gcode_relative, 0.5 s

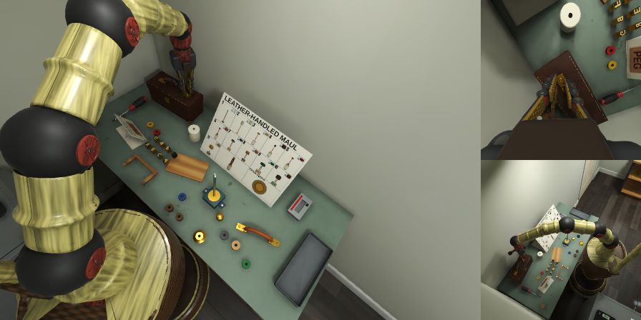R 770 35 168, 0 0 -100, -62 78 1, 18. Base. Camera 54 -276 886, 50 0 -87, 20 -97 12

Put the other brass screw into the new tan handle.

G91 G1 X-1.2 Y-0.2 Z-14.3
